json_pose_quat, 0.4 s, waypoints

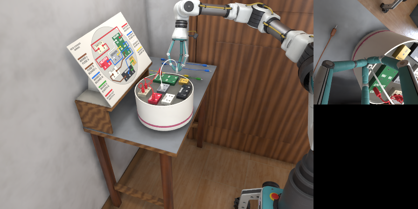R 653 -315 907, -2 44 -90, 2 90 44, 3, tips 0 -3 197, 9 4 198, -10 5 198. Base. Camera 351 764 1553, 29 -73 -61, -94 -32 -7
{"arm": {"position": [0.653, -0.315, 0.907], "rotation": [0.012, -0.008, -0.974, -0.226], "gripper": 0.003, "thumb": [0.000, -0.003, 0.197], "index": [0.009, 0.004, 0.198], "middle": [-0.010, 0.005, 0.198]}, "base": [0.000, 0.000, 0.000]}

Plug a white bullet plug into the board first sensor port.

{"arm": {"position": [0.662, -0.275, 1.015], "rotation": [-0.030, -0.195, -0.961, -0.194], "thumb": [0.000, -0.003, 0.198], "index": [-0.010, 0.003, 0.191], "middle": [0.010, 0.002, 0.191]}}
